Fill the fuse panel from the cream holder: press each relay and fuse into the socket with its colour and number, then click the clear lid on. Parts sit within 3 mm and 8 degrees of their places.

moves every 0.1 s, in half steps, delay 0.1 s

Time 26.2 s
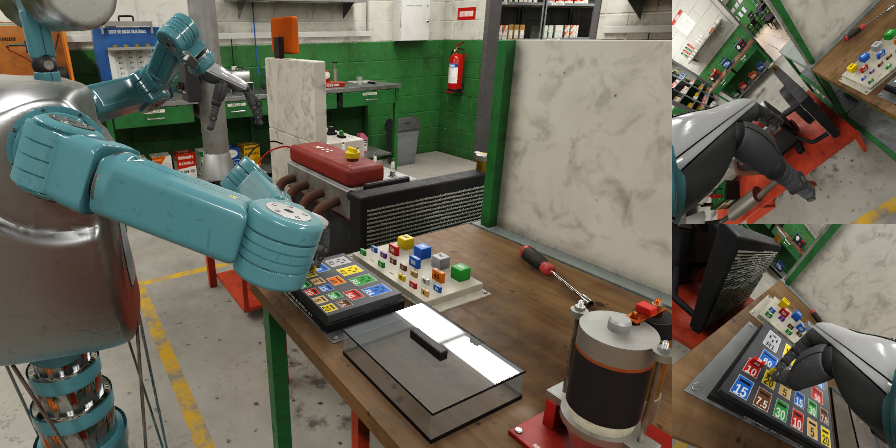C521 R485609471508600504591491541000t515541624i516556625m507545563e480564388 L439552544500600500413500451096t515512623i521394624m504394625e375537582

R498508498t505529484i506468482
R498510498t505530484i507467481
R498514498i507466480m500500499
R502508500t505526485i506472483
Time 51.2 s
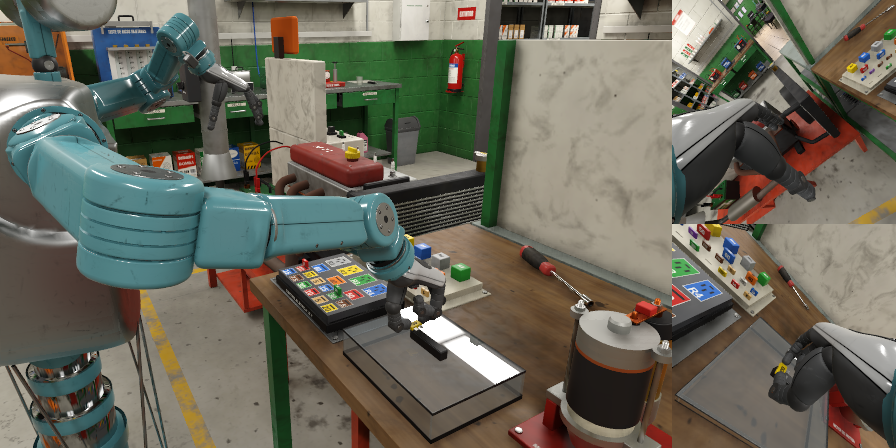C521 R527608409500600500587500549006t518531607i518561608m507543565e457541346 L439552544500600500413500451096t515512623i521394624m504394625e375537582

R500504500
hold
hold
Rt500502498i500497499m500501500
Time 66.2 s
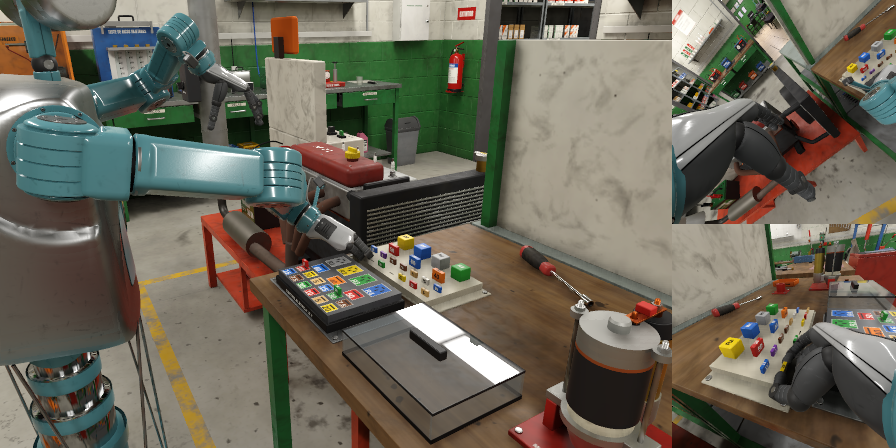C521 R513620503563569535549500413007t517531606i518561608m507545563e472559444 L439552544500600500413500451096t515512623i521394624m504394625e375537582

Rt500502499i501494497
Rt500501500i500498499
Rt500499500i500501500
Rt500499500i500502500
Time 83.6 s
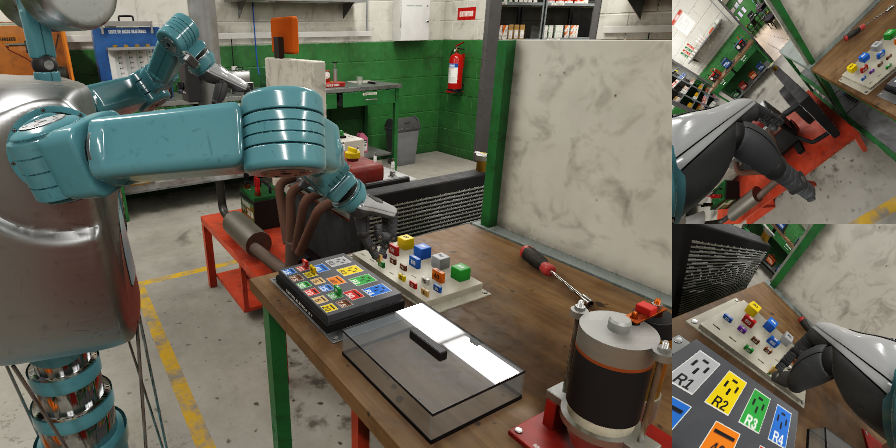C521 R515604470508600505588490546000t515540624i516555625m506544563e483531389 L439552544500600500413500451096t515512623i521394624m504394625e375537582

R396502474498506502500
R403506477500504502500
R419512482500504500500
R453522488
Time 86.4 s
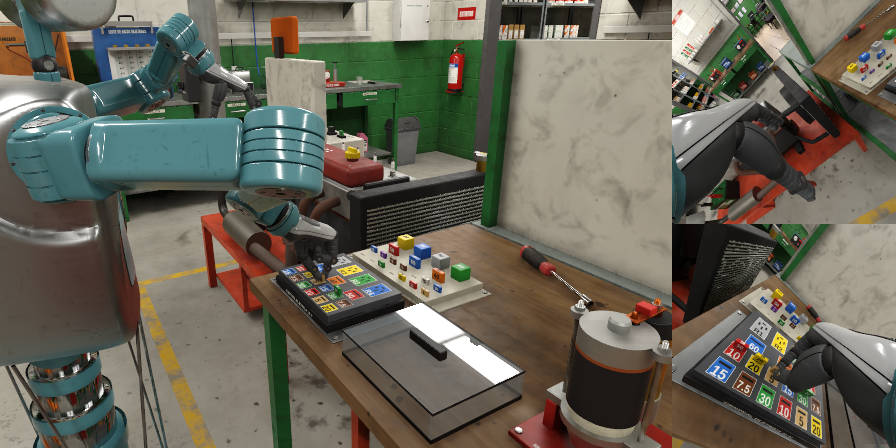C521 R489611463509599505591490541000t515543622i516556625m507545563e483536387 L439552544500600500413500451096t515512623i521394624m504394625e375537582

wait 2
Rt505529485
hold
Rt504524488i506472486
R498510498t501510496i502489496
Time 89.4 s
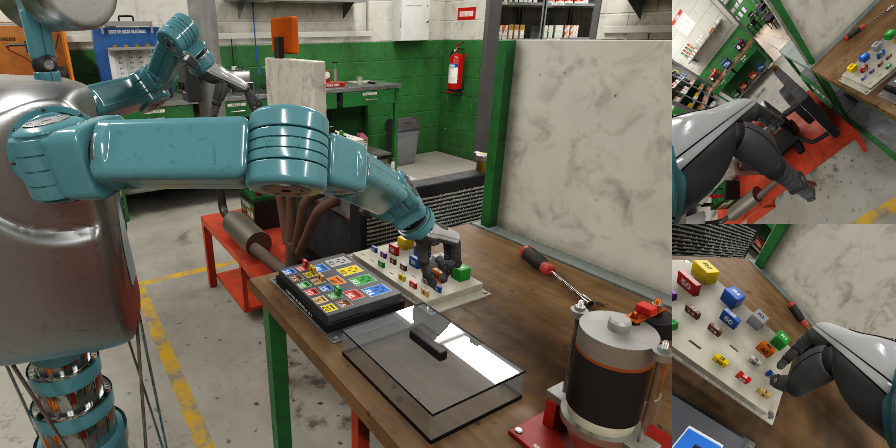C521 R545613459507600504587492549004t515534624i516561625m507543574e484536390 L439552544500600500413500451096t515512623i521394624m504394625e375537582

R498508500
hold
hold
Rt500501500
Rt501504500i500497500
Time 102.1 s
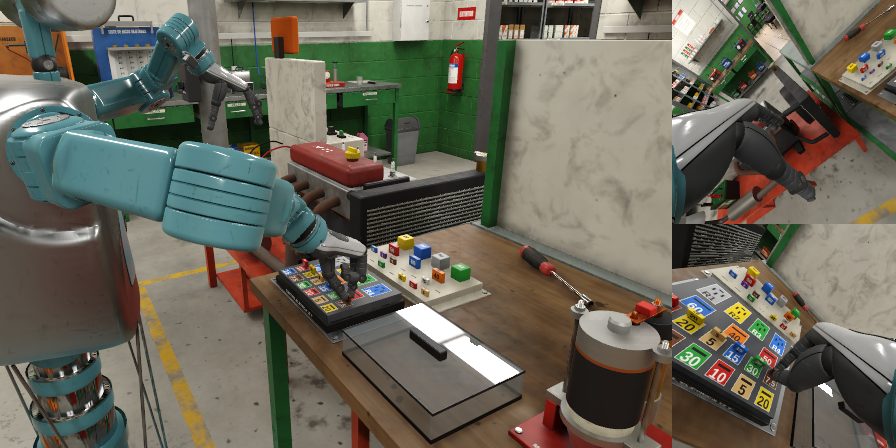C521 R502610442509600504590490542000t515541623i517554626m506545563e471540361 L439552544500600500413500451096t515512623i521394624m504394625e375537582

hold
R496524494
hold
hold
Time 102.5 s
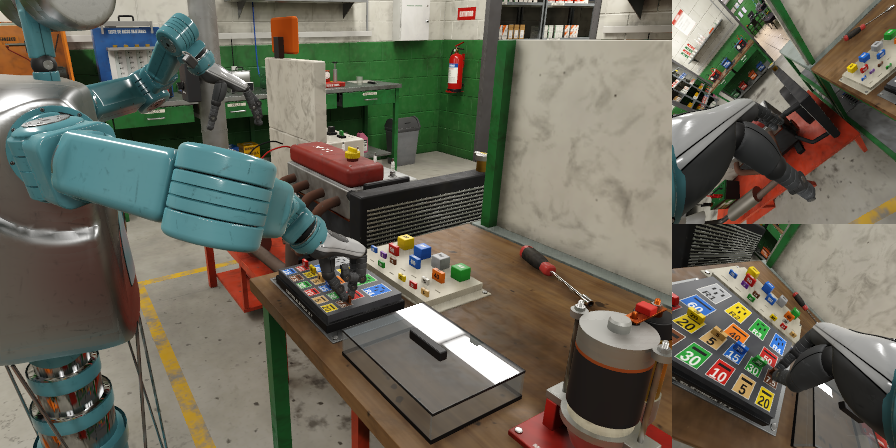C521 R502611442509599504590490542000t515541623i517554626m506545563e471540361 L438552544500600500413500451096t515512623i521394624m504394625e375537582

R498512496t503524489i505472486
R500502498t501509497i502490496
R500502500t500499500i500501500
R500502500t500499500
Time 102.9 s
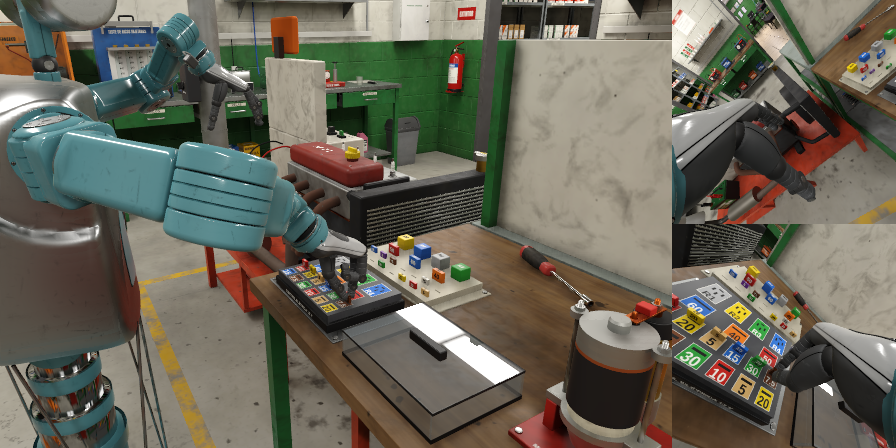C521 R502610442508600504590491542000t515540624i517554626m506545563e471540361 L439553544500600500413500451096t515512623i521394624m504394625e375537582

Rt500498500i499501500
Rt500498500i499501500
R500498500t500495500i499506499m500500502
R500490500t500494500m500501504
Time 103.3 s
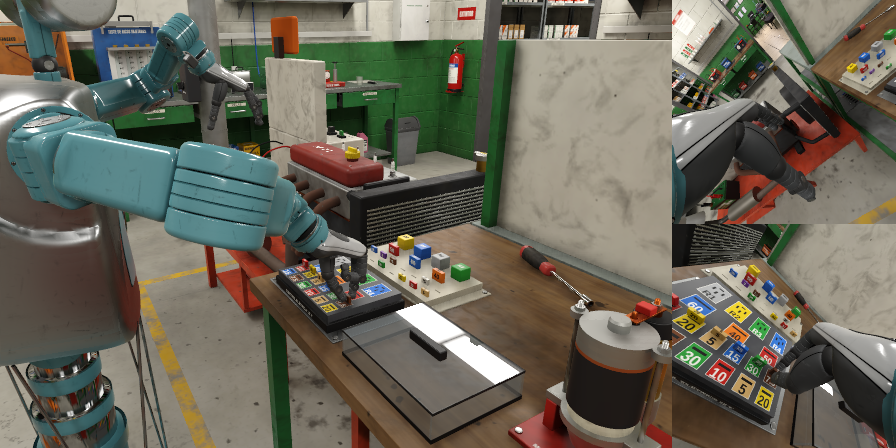C521 R502610442508600503590492542000t515537624i516557626m506545563e471540361 L439552544500600500413500451096t515512623i521394624m504394625e375537582

R502468504t501496500i500504499m500499506
R503450514502498500500i500501500m500497506e500476500
R511444543500496500500m500498505
R519454572500496500500m500500505
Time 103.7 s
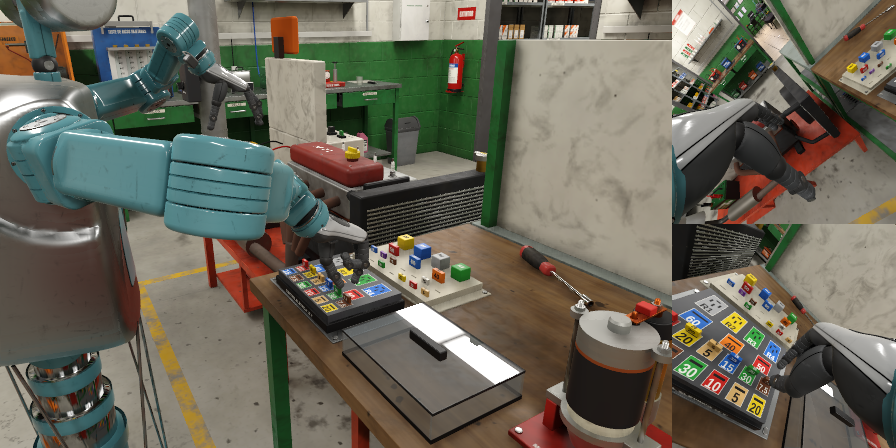C521 R502603444508600504590491543005t515533624i516561625m506543570e471537361 L439552544500600500413500451096t515512623i521394624m504394625e375537582

R525472592500496500500t500500501m500500502
R527490598500496500500m500500502
R527498600m500500501
R527500602500496500500
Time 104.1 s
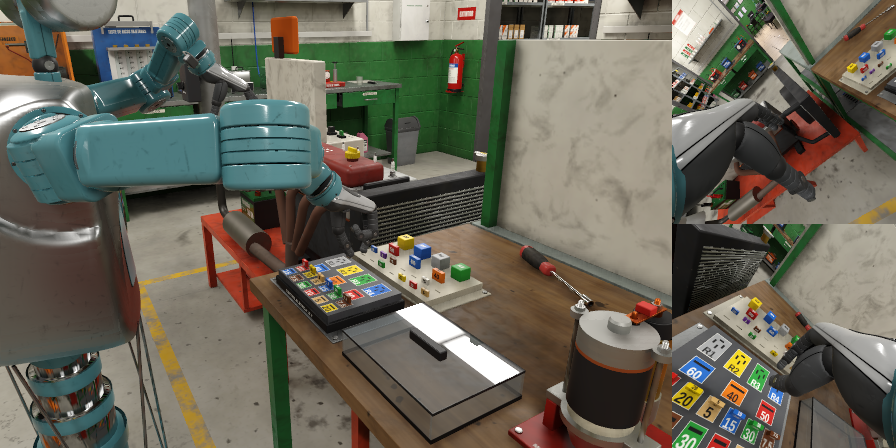C521 R507598461507600504589492545005t515532624i516561625m506543573e480532377 L439552544500600500413500451096t515512623i521394624m504394625e375537582

R527500602e521490598
R527500600502496498500
R525502600502496498500
R525508598
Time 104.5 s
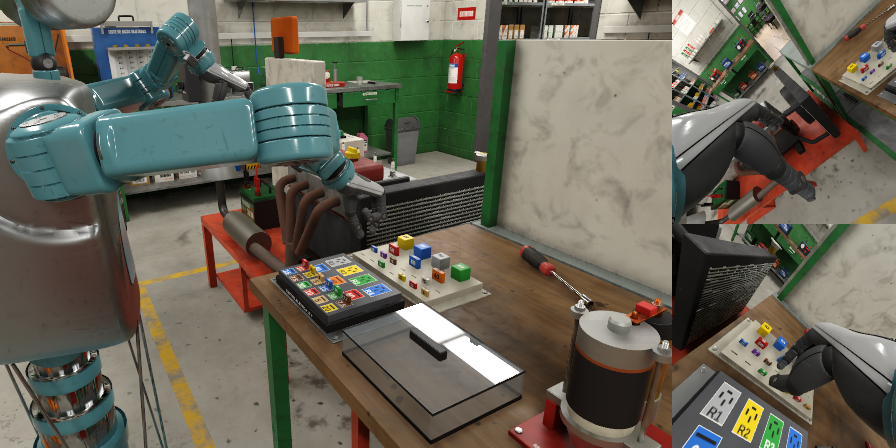C521 R513598486507600504588492548005t515533625i516561625m506543574e485530399 L439552544500600500413500451096t515512623i521394624m504394625e375537582

R525524592500498498500
R522546578500498498500
R514564551
R508570525
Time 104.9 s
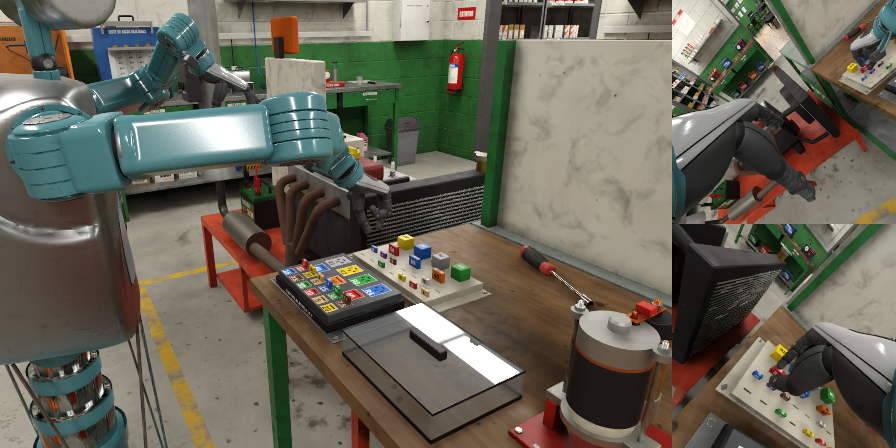C521 R518603503507600504587492549005t515533625i516561625m506543574e484535419 L439552544500600500413500451096t515512623i521394624m504394625e375537582

R504556506
R502536500
R500518498
hold
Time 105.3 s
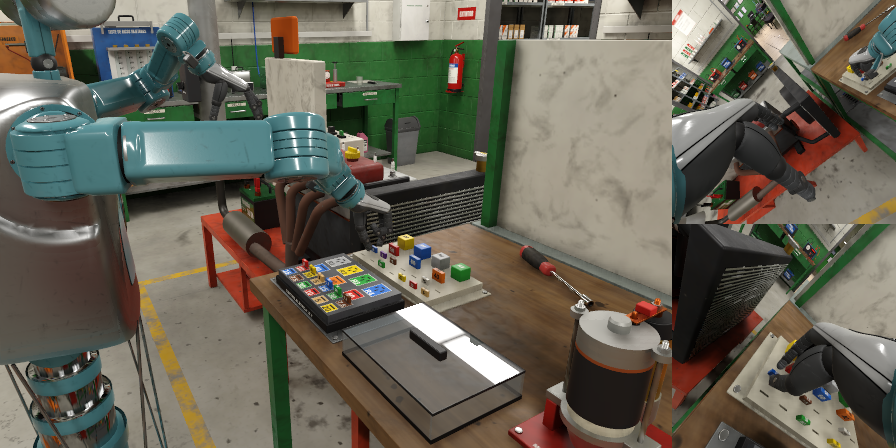C521 R519614507507600504587492549004t515533625i516561625m506543574e483543424 L439552544500600500413500451096t515512623i521394624m504394625e375537582

hold
R500500500
Rt500504500i500497500
Rt500506500i500495500
Ri500495500
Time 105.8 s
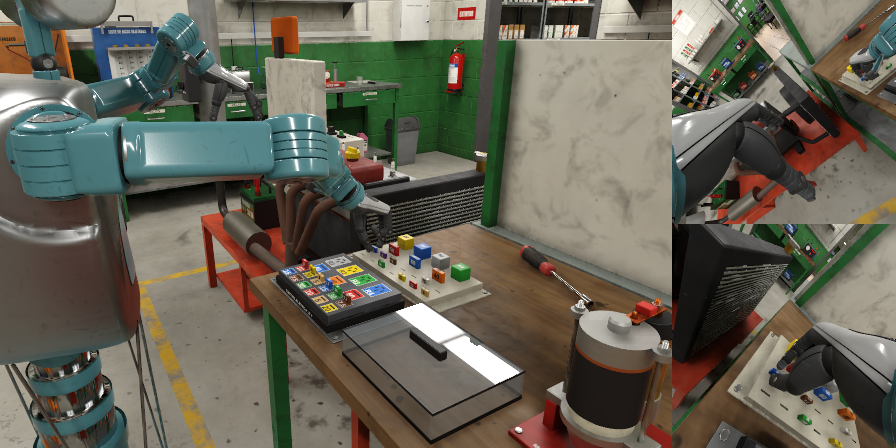C521 R519615506508600504587491549002t515534625i516560626m506543574e483543424 L439552544500600500413500451096t515512623i521394624m504394625e375537582

Rt500506500i501495500
Rt500506500i501495500
Rt500503499i501497499
Rt500507497i501492497m500500498
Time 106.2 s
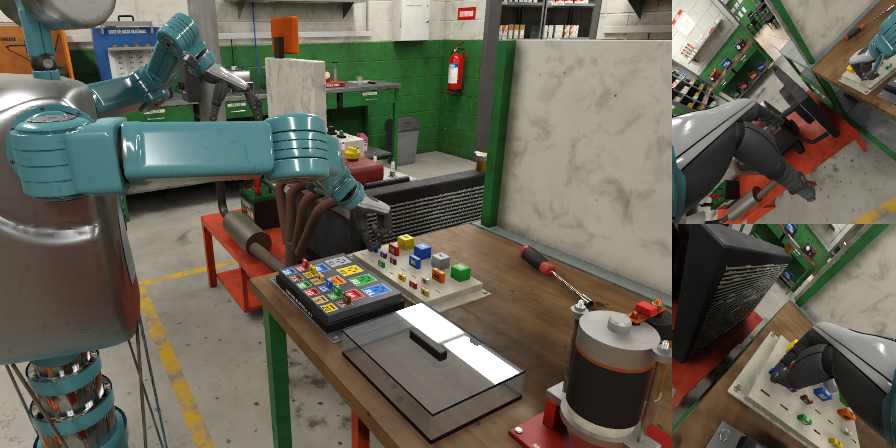C521 R518615507508600504587491549000t515539625i516556626m506543574e483543424 L439552544500600500413500451096t515512623i521394624m504394625e375537582

Rt501512495i502487495m500500497
Rt501513495i502487495m500500497
Rt501514495i502486495m500500497
Rm500500497
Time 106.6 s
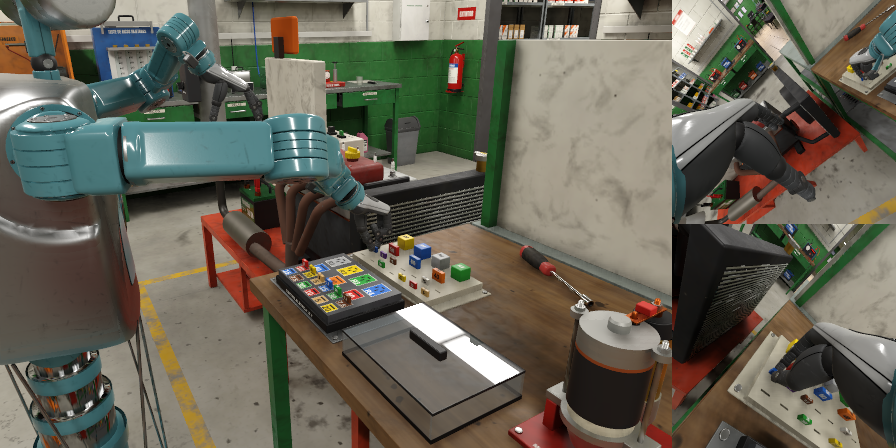C521 R518615506508600504587491549000t515540624i516555626m506543571e483543424 L439552544500600500413500451096t515512623i521394624m504394625e375537582

R500494500t502514495m500500497
R500486500m500500497
R500480500
R500476500m500500497
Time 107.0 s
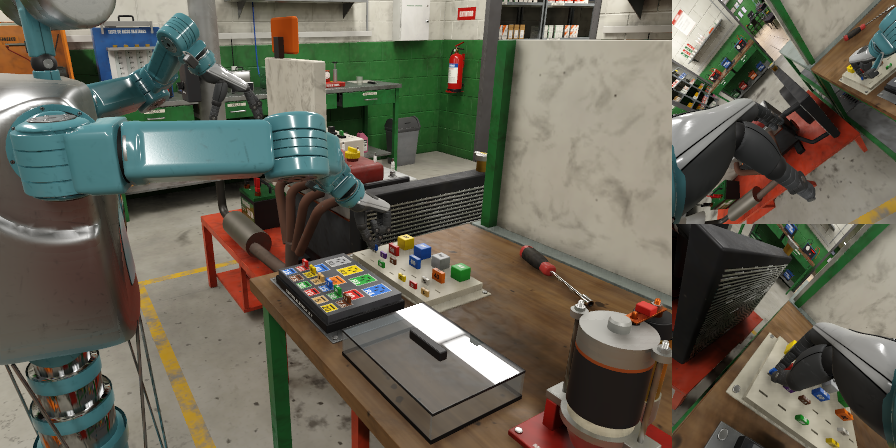C521 R518613506508600504587491549000t515540624i516555626m506543567e483542424 L439552544500600500413500451096t515512623i521394624m504394625e375537582

R494462496
R483448487
R456452467500502500500m500501498
R432468449500504500500
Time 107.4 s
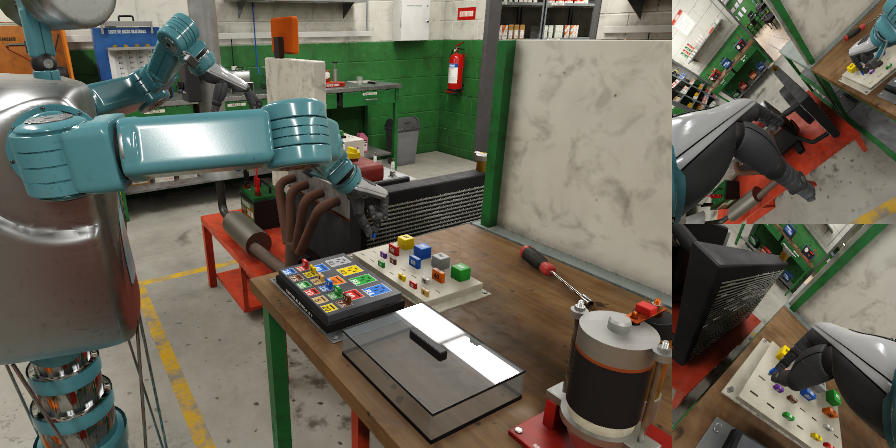C521 R516604504508600504587491549000t515540624i516555626m507544565e484537421 L439552544500600500413500451096t515512623i521394624m504394625e375537582

R418486440500506500500e506474450
R416496438500506502500
R414502438498504502500
R414500438498504502500
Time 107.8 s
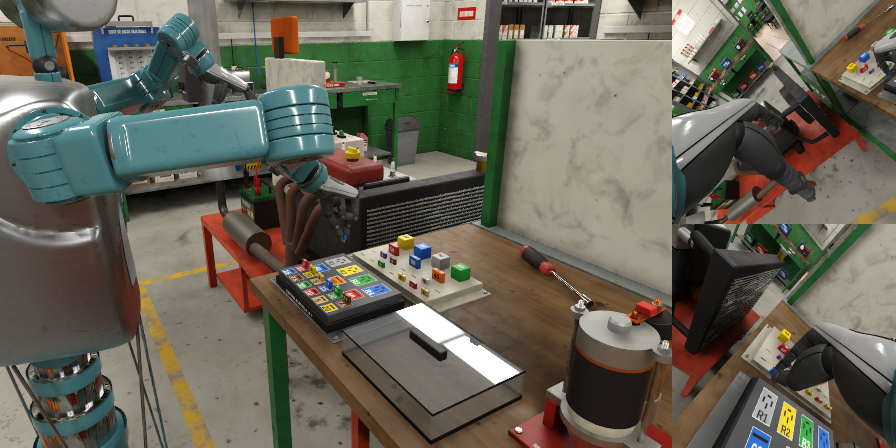C521 R499601492508600505589491545000t515540624i516555626m507545563e485532411 L439553544500600500413500451096t515512623i521394624m504394625e375537582

R414502438500506500500
R418506440
R428518449498504502500
R445528458498504502500
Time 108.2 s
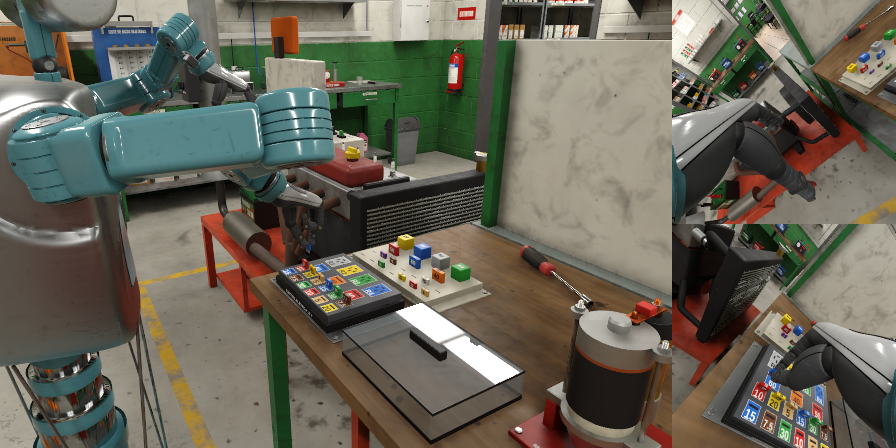C521 R481602479509600505590490543000t515540624i516555626m507545563e485532404 L439552544500600500413500451096t515512623i521394624m504394625e375537582

R468532478
R488530493
R498524500
R502516500
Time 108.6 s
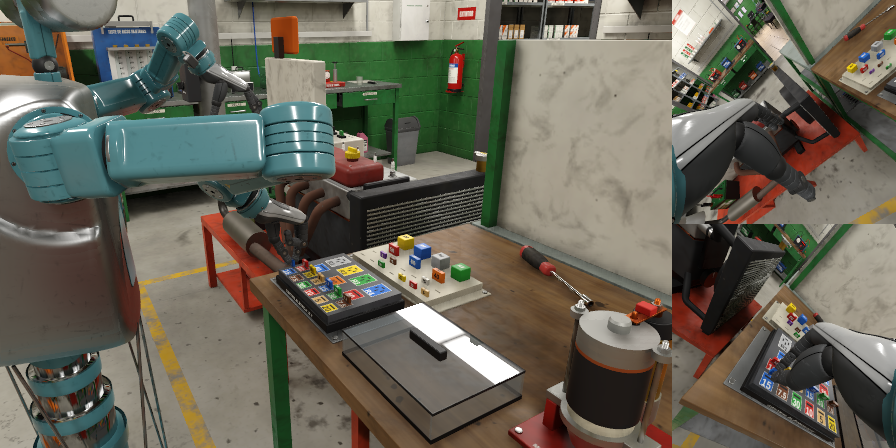C521 R475608475508600504591491541000t515540624i516555626m507545563e486537404 L439552544500600500413500451096t515512623i521394624m504394625e375537582

R500510500
R500510500
hold
hold
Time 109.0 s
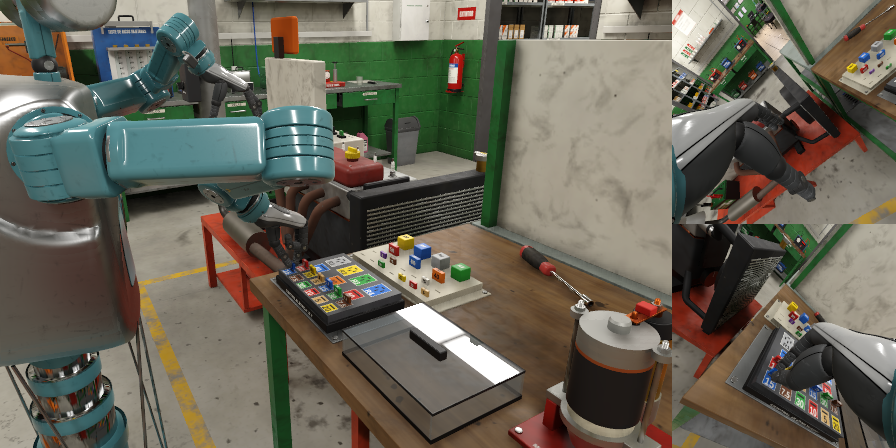C521 R475610475508600504591491541000t515540624i516555626m507545563e486538405 L439552544500600500413500451096t515512623i521394624m504394625e375537582

R500506498t503517494i503483493
R500508496t505527487i506473486
R500510496t506534482i507467480
R498512498i507467480e500500504
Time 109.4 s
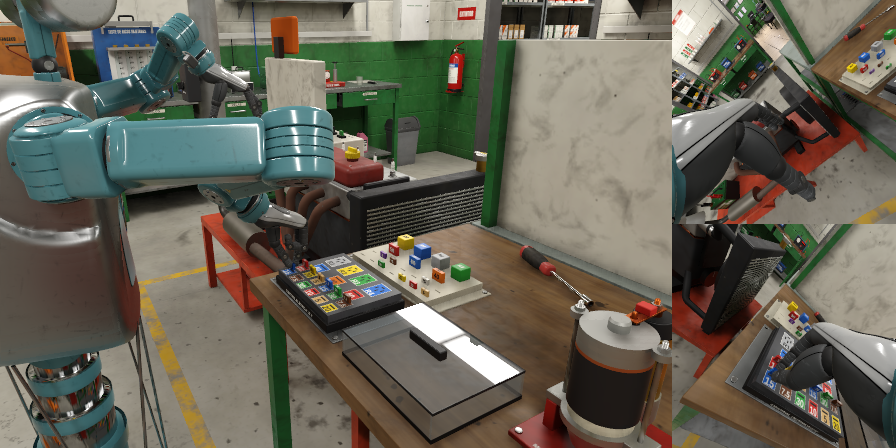C521 R475610475508600504591491541000t515540624i516554626m507545563e486538405 L439552544500600500413500451096t515512623i521394624m504394625e375537582

R498514498t506534482
R498516496
R498518496t506533482
R498518496
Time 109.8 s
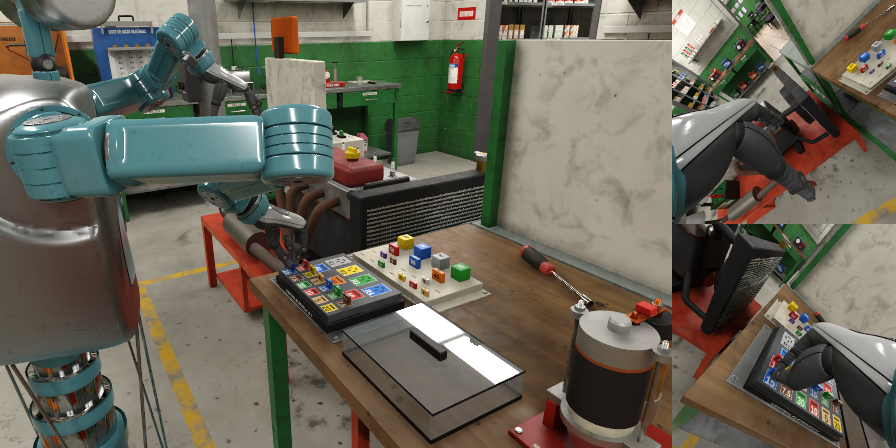C521 R475610474509600504590490541000t515541624i516555625m507545563e486538405 L439552544500600500413500451096t515512623i521394624m504394625e375537582

R498520496
R498520494
R498522494t504533482i507466480
hold
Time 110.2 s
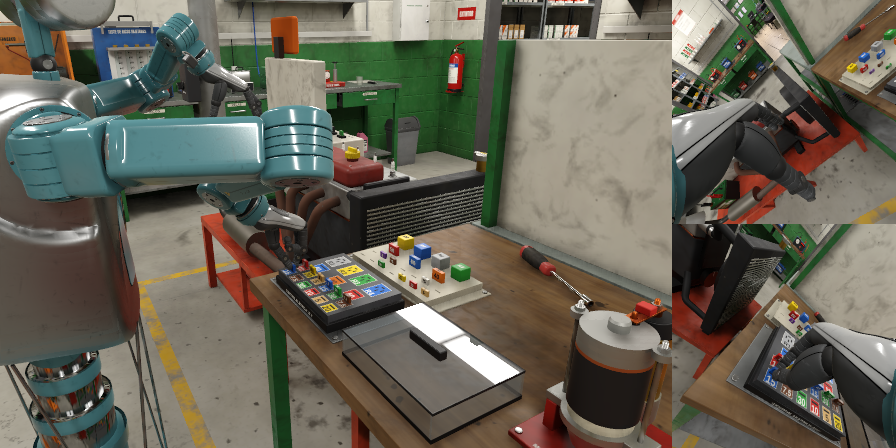C521 R475611474509599505590490541000t515542624i516555626m507545563e486538405 L439552544500600500413500451096t515512623i521394624m504394625e375537582

hold
hold
R500508498t502517493i503481492
R500502500t501500500i500499500
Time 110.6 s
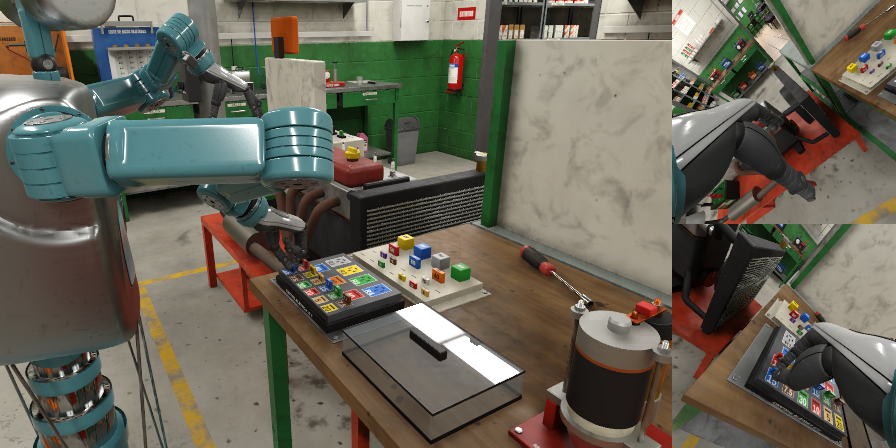C521 R475611474509599505590490541000t515542623i517555626m507545563e486539405 L439552544500600500413500451096t515512623i521394624m504394625e375537582

R500500502t500499500i498501500
Rt498499500i495501500
Rt499499499i498501499
Rt500498499i499502499
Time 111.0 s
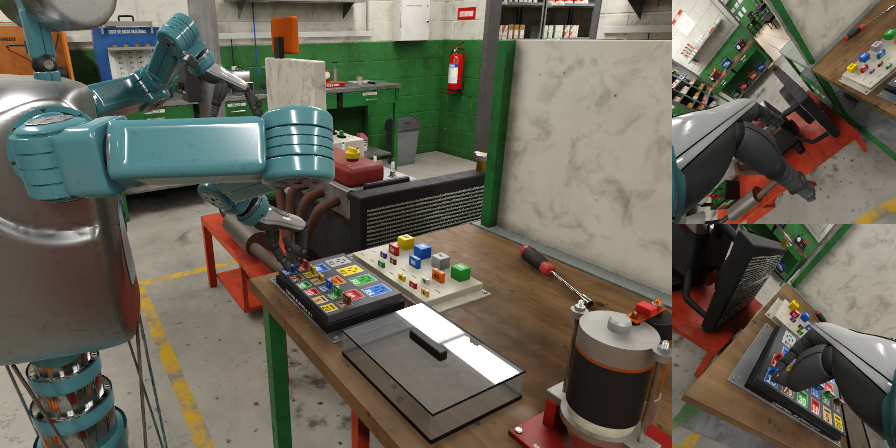C521 R475611474508600504591491541000t515539624i517557626m507544563e486538405 L439552544500600500413500451096t515512623i521394624m504394625e375537582

R500498500t500495500i499504499m500500502
R500490500t500494501m500499507
R504468500500498500500i500502500
R514448503500496500500m500500503
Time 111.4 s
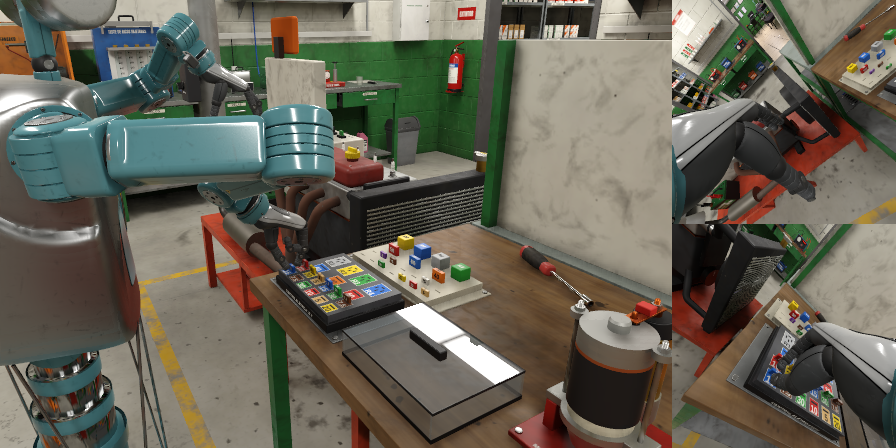C521 R475610474508600504591491542003t515534624i515561625m507544568e486538405 L439552544500600500413500451096t515512623i521394624m504394625e375537582

R539442511500496500500m500500502
R569450521500496500500m500500502
R590470529500496500500
R598488531500496500500m500500502
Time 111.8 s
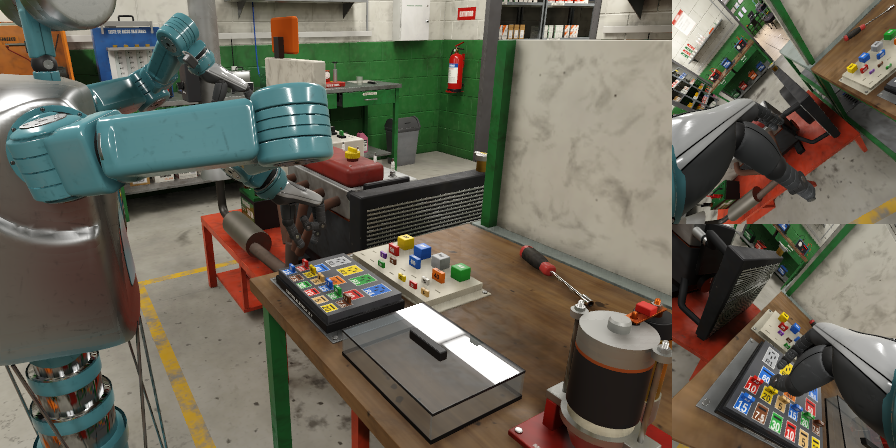C521 R485598478508600504589491544005t515533624i516561625m507543571e485530400 L439552544500600500413500451096t515512623i521394624m504394625e375537582

R600496531500496500500m500500502
R600500531500496500500m500500502e501498512
R600502531500496500500m500500502e502502522
R600506531502496498500e502506526
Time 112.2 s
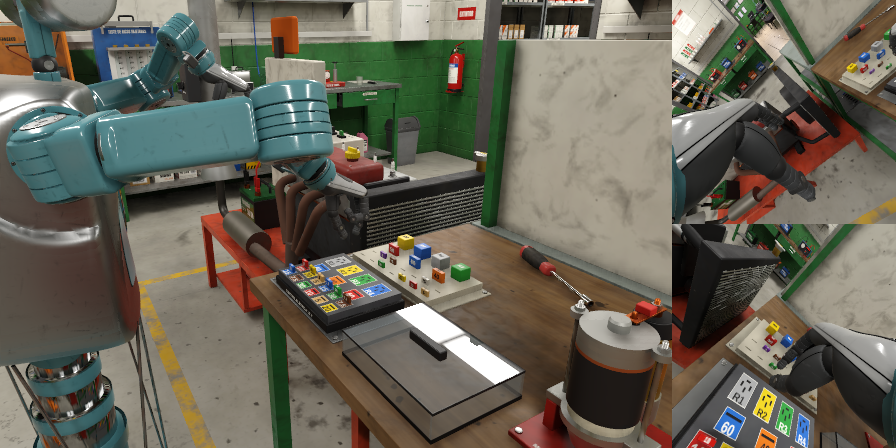C521 R507598484507600503588492547005t515533624i516561625m507543573e485530400 L439552544500600500413500451096t515512623i521394624m504394625e375537582

R592526529502496498500e503520534
R580548524
R553566516
R525570510
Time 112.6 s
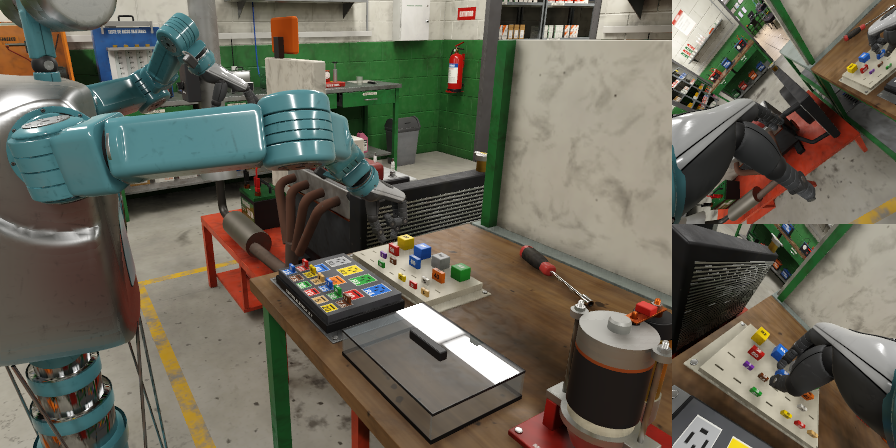C521 R526604490507600504587492549004t515533624i516561625m507543574e486533407 L439552544500600500413500451096t515512623i521394624m504394625e375537582

R508558503
R500538500
R498520500
hold
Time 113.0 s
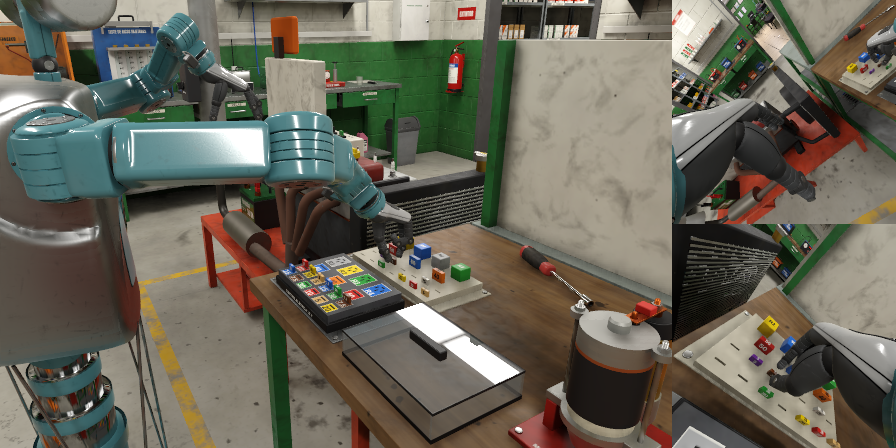C521 R528614491507600504587491549004t515533624i516561625m507543574e486541411 L439552544500600500413500451096t515512623i521394624m504394625e375537582

hold
hold
Rt500505500i500496500
hold
Rt500505500i500495500
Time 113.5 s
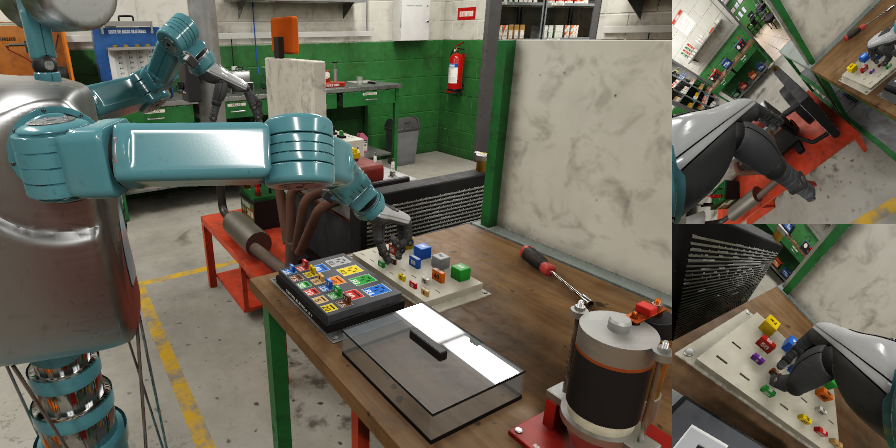C521 R527615491508600504587491549002t515535625i516559625m507543574e486541411 L439552544500600500413500451096t515512623i521394624m504394625e375537582

Rt500505500i500495500
Rt500505500i500495500
Rt500502499i500498499
Rt501506497i501493497m500500499
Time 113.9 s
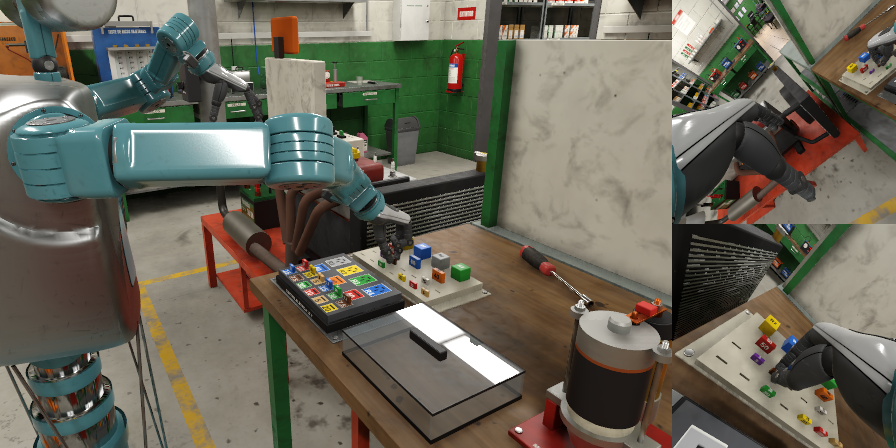C521 R527615491508600504587491549000t515539625i516556626m507543574e486541411 L439552544500600500413500451096t515512623i521394624m504394625e375537582

Rt501511495i502489495m500500497
Rt502513495i502488495
Rm500500497
R500496500m500500497
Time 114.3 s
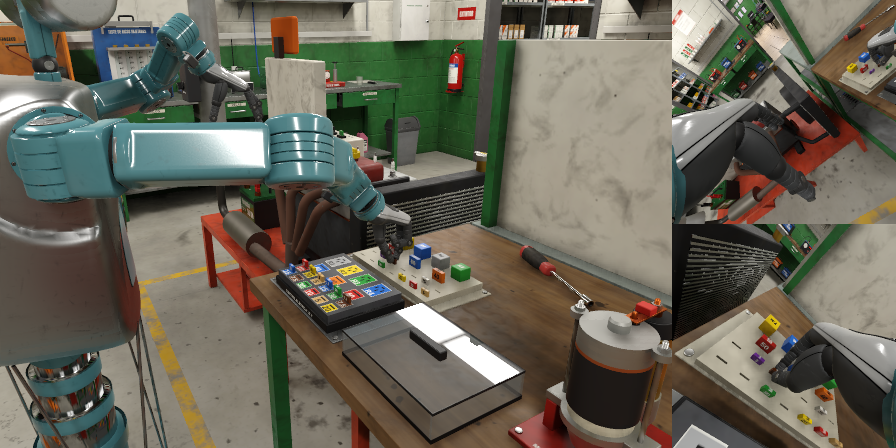C521 R527615491508600504587491549000t515539624i516555625m507543572e486541411 L439552544500600500413500451096t515512623i521394624m504394625e375537582

R500490500m500500497
R500484500m500500497
R500480500
R496470500m500500497
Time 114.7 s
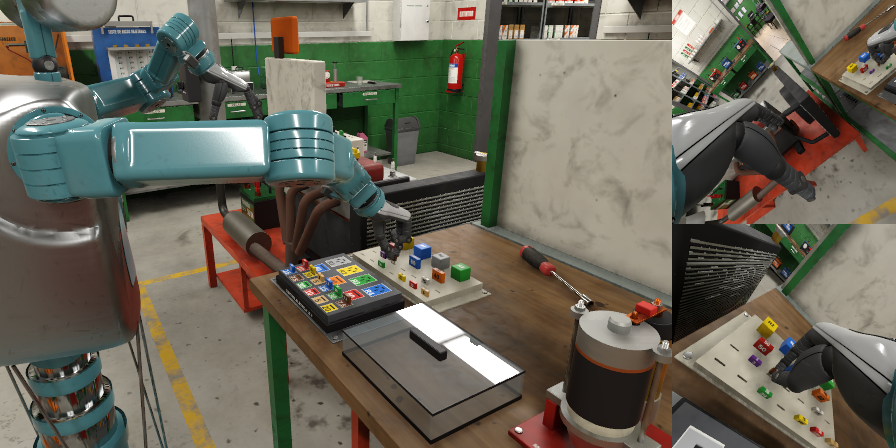C521 R527613491508600504587491549000t515539624i516554625m507544568e486540410 L439552544500600500413500451096t515512623i521394624m504394625e375537582

R488452495
R467448484500502500500m500500497
R436460469500504500500
R415478458500504500500
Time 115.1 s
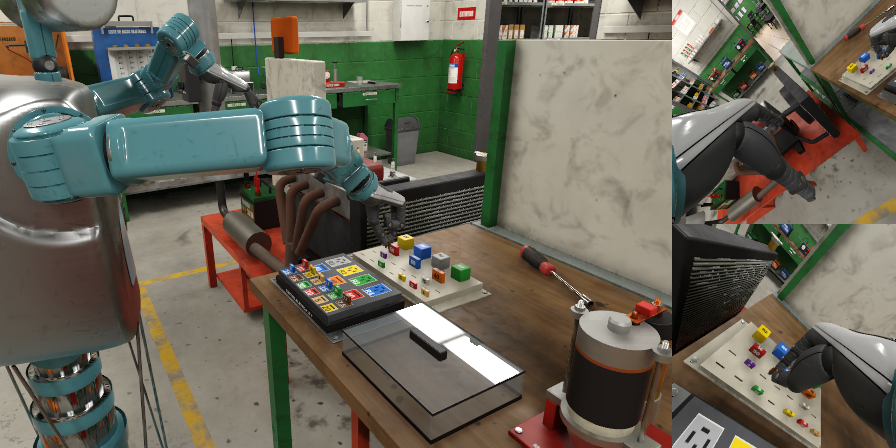C521 R522603488508600505587491548000t515539624i516554625m507544565e486535406 L439552544500600500413500451096t515512623i521394624m504394625e375537582

R409490455500504502500m500501498
R407498455498506502500e496488468
R405502455e496492474
R405502453500504500500e496498474
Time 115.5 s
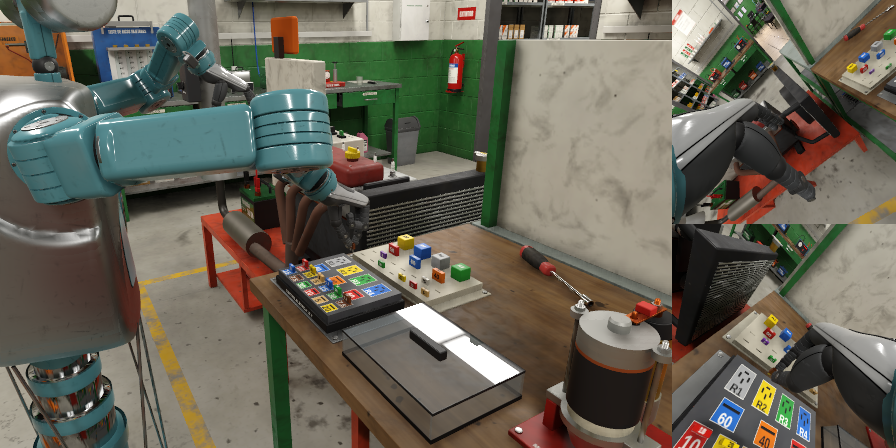C521 R502601479508600504589491545000t515539624i516554625m507545563e485532397 L439553544500600500413500451096t515512623i521394624m504394625e375537582

R405504453500504502500
R413512457498506502500
R428522467
R451530478
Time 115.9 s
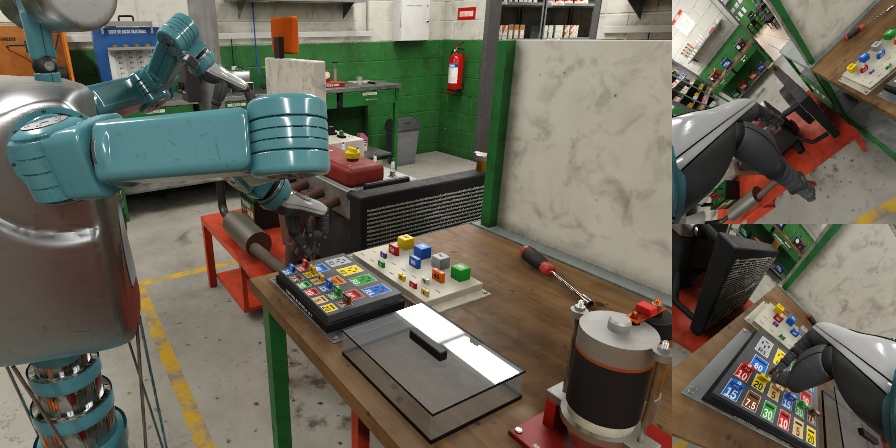C521 R483603469508600504590491542000t515539624i516554625m507545563e484533393 L439552544500600500413500451096t515512623i521394624m504394625e375537582

R479530490
R496526498
R500520500500502500500
R500514500
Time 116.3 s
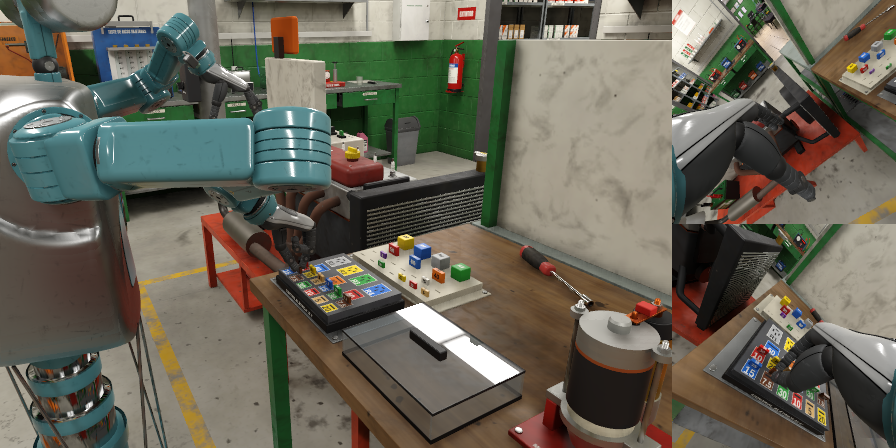C521 R479609467508600503590491542000t515539624i516554625m507545563e485537394 L439552544500600500413500451096t515512623i521394624m504394625e375537582

R500510500
R500508500
hold
hold
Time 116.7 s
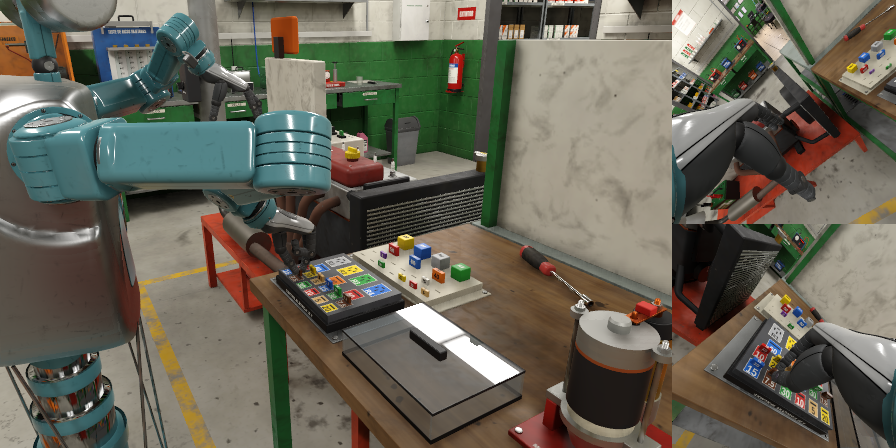C521 R479610467508600504591491541000t515540624i516555625m507545563e485538395 L439552544500600500413500451096t515512623i521394624m504394625e375537582

R500506498t503515494i503485494
Rt504525489i505475488m500500501
R500510498t505532483i506469482
R498512496
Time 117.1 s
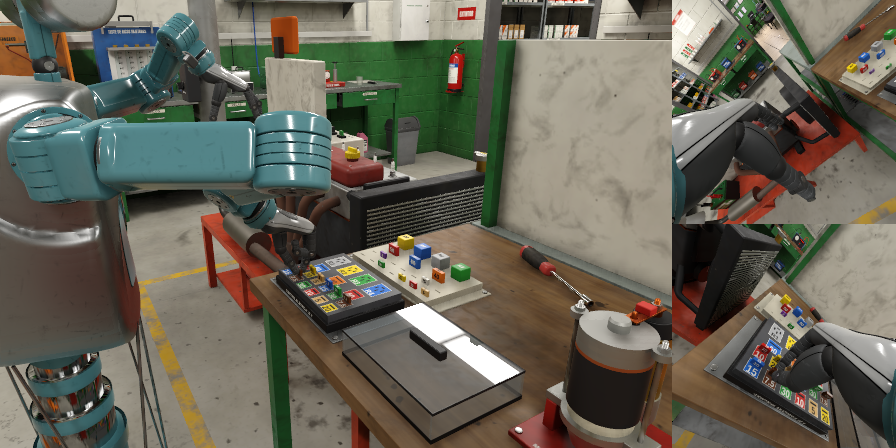C521 R479610467508600504591491541000t515540623i517554625m507545563e485538395 L439552544500600500413500451096t515512623i521394624m504394625e375537582

R498514496i506469482
R498516496m500500499
R498516496
R498518496
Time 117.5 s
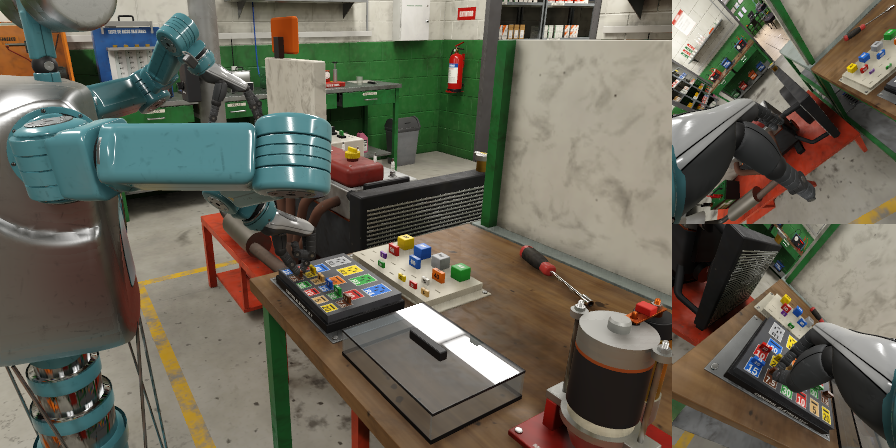C521 R479610467509600504591490541000t515541623i517555625m507545563e485539395 L439552544500600500413500451096t515512623i521394624m504394625e375537582

R498518494
R496520494
hold
R496520494
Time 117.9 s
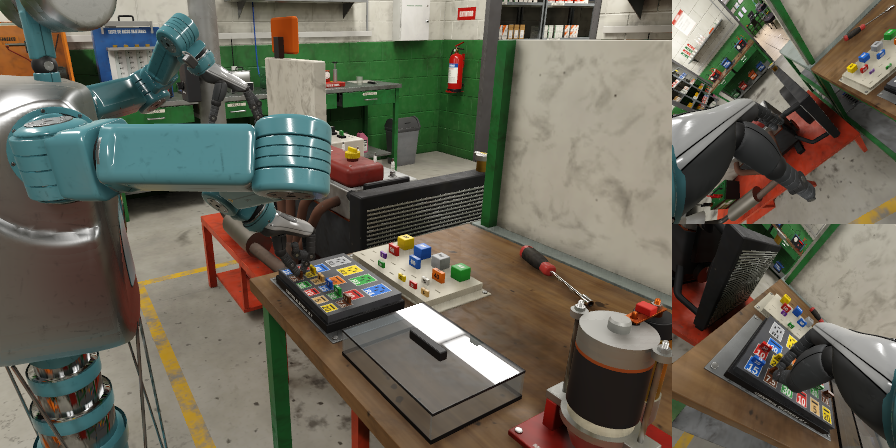C521 R479611467509599505591490541000t515542623i517555625m507545563e485539395 L439552544500600500413500451096t515512623i521394624m504394625e375537582

hold
hold
hold
hold
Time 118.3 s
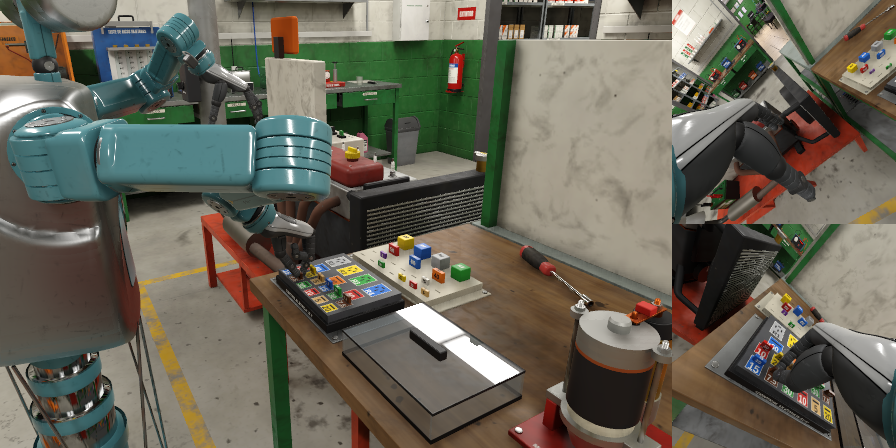C521 R479611467509599505591490541000t515542623i517555625m507545563e485540394 L439552544500600500413500451096t515512623i521394624m504394625e375537582

R498508498t502516493i503482492
R500502500t499500500i500499500
R500500500t500499500i500501500
Rt500499500i499501500
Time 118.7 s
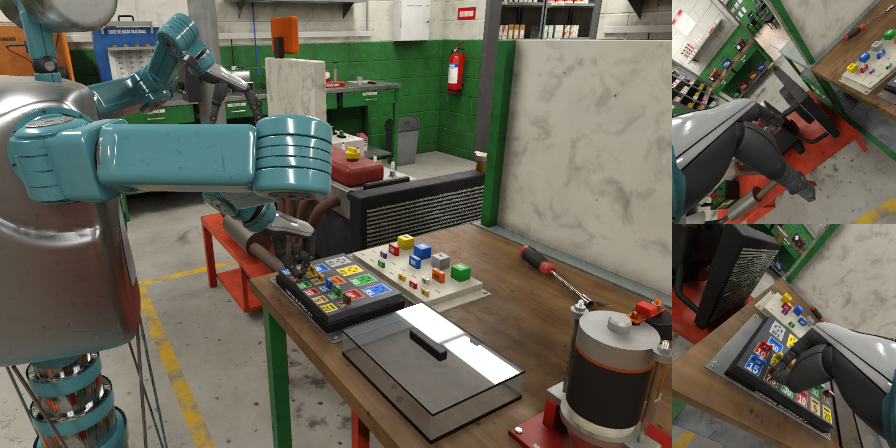C521 R479611467508600504591491541000t514540623i517556626m507545563e485539395 L439552544500600500413500451096t515512623i521394624m504394625e375537582

Rt500499499i499501499
Rt500498500i499502500
R500498500500498500500t500498500i500502500
R502490500500496500500i500502500
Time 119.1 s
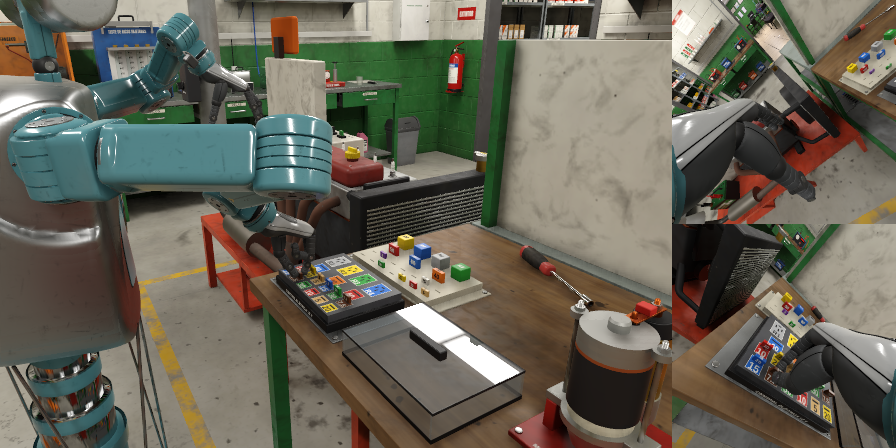C521 R479611467508600503591491541000t514538623i516559625m507545563e485539395 L439552544500600500413500451096t515512623i521394624m504394625e375537582

R504466502500496500500t500498501i500501500m500500502
R512442505500496500500t501497501m500497504e493456487
R539436519500496500500t501497501m500499507
R568442533500496500500t501497501m499500504
